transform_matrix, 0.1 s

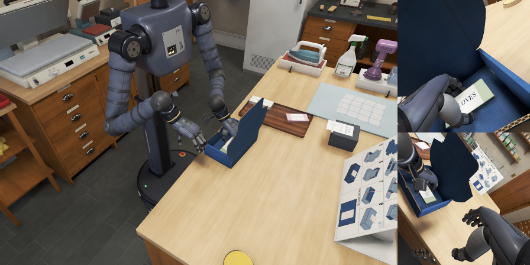R 434 -265 1053, 4 -7 -100, 90 43 0, 67, tips 15 6 125, 21 88 125, 4 89 125, -12 89 122, -28 91 109. L 482 -31 899, 3 -1 -100, -100 -1 -3, 52, tips 16 -12 125, 21 -79 126, 4 -79 125, -13 -78 121, -27 -75 109. Base. Camera 931 -814 1799, -47 57 -68, 78 63 -1
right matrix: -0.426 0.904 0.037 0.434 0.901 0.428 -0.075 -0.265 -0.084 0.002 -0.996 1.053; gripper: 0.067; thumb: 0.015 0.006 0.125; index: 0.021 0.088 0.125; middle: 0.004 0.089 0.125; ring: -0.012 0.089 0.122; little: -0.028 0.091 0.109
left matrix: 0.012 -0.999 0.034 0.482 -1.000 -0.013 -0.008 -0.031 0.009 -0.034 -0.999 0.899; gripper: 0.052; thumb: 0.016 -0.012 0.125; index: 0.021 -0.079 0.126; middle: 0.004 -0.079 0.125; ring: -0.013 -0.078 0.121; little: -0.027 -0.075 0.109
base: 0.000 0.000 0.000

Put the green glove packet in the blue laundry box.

right matrix: -0.426 0.904 0.037 0.434 0.901 0.428 -0.075 -0.265 -0.084 0.002 -0.996 1.054; middle: 0.004 0.088 0.125; ring: -0.012 0.090 0.122; little: -0.027 0.090 0.109
left matrix: 0.012 -0.999 0.035 0.482 -1.000 -0.012 -0.007 -0.031 0.008 -0.035 -0.999 0.898; gripper: 0.055; thumb: 0.016 -0.010 0.125; index: 0.021 -0.082 0.126; middle: 0.004 -0.081 0.125; ring: -0.013 -0.081 0.121; little: -0.027 -0.078 0.109
